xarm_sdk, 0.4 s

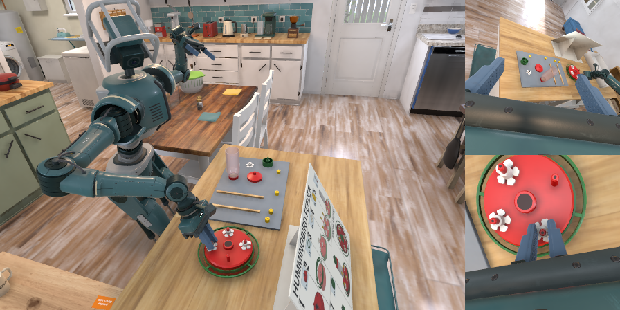R 403 -513 55, 40 -10 -91, -25 -97 0, 17. L 293 244 439, 71 -59 -38, -49 -80 34, 110. Base. Camera 542 -1076 718, -9 84 -53, 100 8 -4
right.set_servo_cartesian([402.7, -512.9, 55.4, -179.9, -24.5, -14.7])
right.set_gripper_position(129)
left.set_servo_cartesian([293.2, 244.0, 439.4, 138.3, -59.0, 6.1])
left.set_gripper_position(850)
base.move(0.0, 0.0, 0.0)

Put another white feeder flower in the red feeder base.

right.set_servo_cartesian([402.5, -512.5, 55.5, -179.9, -24.5, -14.7])
right.set_gripper_position(245)
